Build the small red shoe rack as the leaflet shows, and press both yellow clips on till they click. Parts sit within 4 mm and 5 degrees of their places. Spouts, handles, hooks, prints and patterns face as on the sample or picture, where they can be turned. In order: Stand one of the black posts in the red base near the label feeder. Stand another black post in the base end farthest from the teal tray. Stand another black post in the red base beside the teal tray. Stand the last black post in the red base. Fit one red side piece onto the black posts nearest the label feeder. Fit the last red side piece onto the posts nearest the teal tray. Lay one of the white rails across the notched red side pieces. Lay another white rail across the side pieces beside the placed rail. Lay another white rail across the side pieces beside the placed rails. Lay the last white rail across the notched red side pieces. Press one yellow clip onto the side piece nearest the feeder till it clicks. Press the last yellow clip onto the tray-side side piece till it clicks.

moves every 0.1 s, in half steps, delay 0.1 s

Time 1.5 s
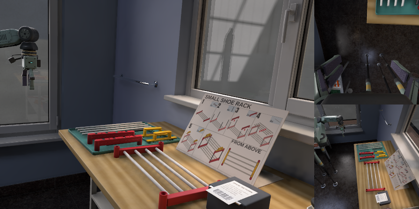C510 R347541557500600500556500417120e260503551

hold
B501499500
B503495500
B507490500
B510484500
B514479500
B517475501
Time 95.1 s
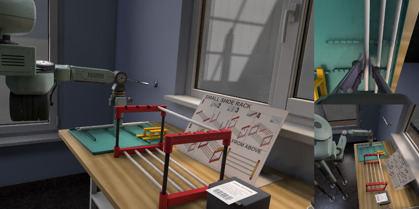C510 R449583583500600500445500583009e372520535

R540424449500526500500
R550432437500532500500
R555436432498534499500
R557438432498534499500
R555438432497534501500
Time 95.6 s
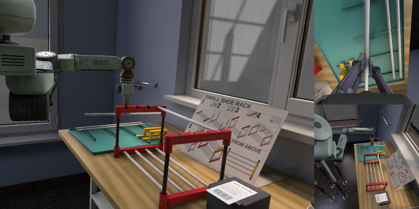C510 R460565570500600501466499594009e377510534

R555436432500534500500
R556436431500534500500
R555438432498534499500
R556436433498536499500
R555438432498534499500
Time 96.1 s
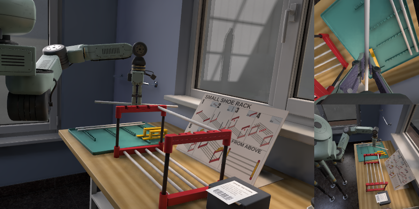C510 R476547550501600500500500600009e388502533

R552442429500534500500
R553448424500536500500
R550458416498536499500
R547470407498536499500
R541482405500536500500
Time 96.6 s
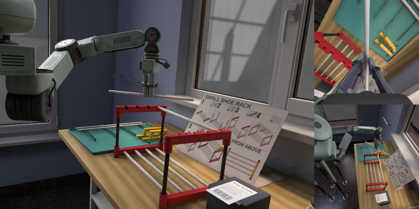C510 R490534532501600499530500595009e402496531

R537492403498536499500
R536500398498536499500
R533504398498534499500
R532504396498536499500
R531504397498534499500
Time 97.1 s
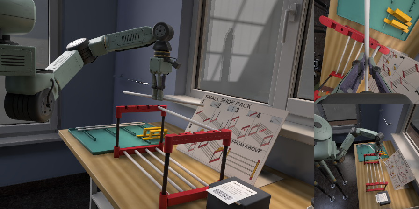C510 R501532502501600499562501578009e416495528

R531504397499534497500
R533504398499534497500
R531502402500534500500
R529504410500532500500e577524476
R520514435498522499500e558534488
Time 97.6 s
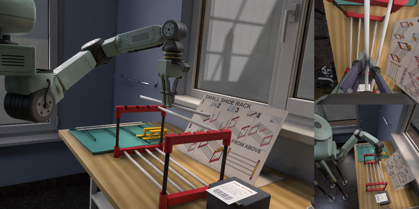C510 R509533478501600499582500557009e433494522

R514524462498512499500e534526495
R505516484
R501504494500502500500
hold
hold
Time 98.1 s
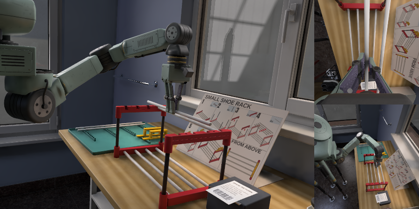C510 R512536468501600498588500547009e442499521

hold
hold
R495502509
R491506518
R488506523502500501500
R488506523
